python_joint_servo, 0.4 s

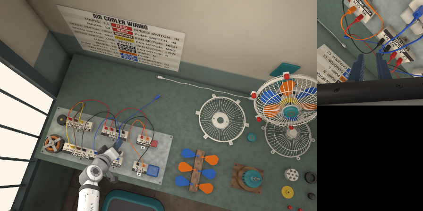R joints -22 -6 128 -50 30 13, 517 92 152, 67 -14 -72, -50 63 -59, 22. Torso joints 353. Base. Camera 436 -116 1255, 26 6 -96, 24 -97 0
arm.servo_j([-0.382, -0.108, 2.229, -0.877, 0.520, 0.226])
arm.gripper.move(0.022)
torso.move(0.353)
base.move(0.000, 0.000, 0.000)

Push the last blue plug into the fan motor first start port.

arm.servo_j([-0.333, 0.012, 2.126, -1.016, 0.533, 0.012])
